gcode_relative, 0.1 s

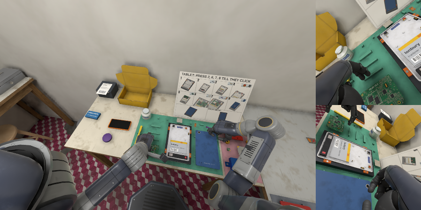R 420 -235 100, 0 1 -100, 41 91 1, 7, tips 18 31 107, 18 63 108, 7 43 74, -10 40 66, -22 39 59. L 323 100 52, 0 0 -100, -100 -1 0, 83, tips 15 2 124, 24 -96 126, 6 -96 125, -10 -40 66, -22 -39 59. Base. Camera 107 13 696, 62 11 -78, 18 -98 0

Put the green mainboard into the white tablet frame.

T1 G91 G1 X-2.1 Y-5.2 Z2.0
T2 G91 G1 X-0.5 Y-0.5 Z0.0 A0.1 B-0.2 C-0.1 S82.5
